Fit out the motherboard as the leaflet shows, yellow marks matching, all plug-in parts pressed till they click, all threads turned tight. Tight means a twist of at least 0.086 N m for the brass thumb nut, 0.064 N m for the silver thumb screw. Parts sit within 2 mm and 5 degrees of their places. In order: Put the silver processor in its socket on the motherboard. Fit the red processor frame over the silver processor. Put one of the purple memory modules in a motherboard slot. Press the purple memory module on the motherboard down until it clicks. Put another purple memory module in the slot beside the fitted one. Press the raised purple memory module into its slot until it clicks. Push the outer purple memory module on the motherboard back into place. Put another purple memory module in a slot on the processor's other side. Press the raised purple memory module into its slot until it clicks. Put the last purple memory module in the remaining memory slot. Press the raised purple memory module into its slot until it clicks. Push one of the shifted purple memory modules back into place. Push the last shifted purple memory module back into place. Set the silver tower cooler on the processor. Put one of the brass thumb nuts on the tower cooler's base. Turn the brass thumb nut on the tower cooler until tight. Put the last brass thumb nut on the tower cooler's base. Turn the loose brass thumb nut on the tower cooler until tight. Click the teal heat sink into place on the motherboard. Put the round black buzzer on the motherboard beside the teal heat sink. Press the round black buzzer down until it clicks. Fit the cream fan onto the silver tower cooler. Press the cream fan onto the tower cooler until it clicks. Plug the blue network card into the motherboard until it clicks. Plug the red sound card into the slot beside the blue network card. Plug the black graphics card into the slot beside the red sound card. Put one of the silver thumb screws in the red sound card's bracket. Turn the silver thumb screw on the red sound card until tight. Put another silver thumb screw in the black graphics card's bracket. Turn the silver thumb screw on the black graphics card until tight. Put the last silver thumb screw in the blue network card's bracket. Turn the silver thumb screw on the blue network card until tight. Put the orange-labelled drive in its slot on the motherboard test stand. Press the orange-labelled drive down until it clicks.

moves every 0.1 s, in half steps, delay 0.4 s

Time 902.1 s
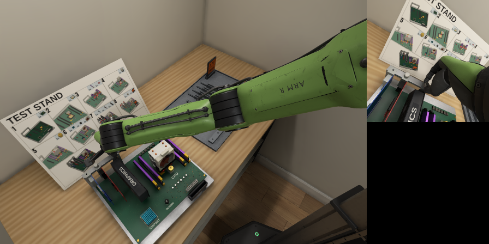C551 R436656343500600500435500576002t511534624i518556625m507545570r490541561e524590332

Rt499497500i502503500
Rt493499500i506501500
Rt489503500i510497500
Rt489506500i510494500
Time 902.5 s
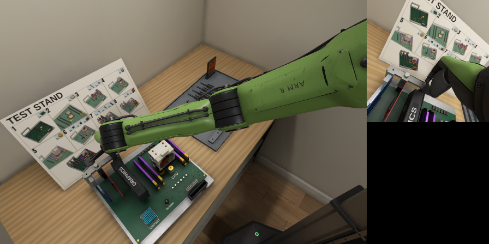C551 R436656343500600500435500576006t516531624i516559625m507545570r490541562e524590332

Rt495507500i506493500
Rt502509500i499492499
Rt508511499i494489497
Rt510511498i494488496
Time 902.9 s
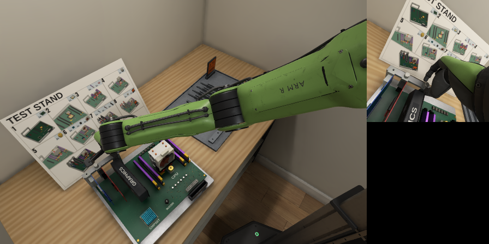C551 R436656343500600500435500576007t507531624i524560625m507545570r490541562e524590332

Rt511507499i497493498
R500500500t511507498i497493497
hold
Rt511509497i496492496
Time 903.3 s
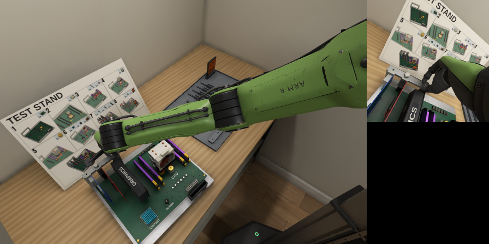C551 R436656343500600500435500576000t506537625i525552625m507545570r490541562e524590332

Ri496492496
Rt511511496i496491495
Ri496490496
hold
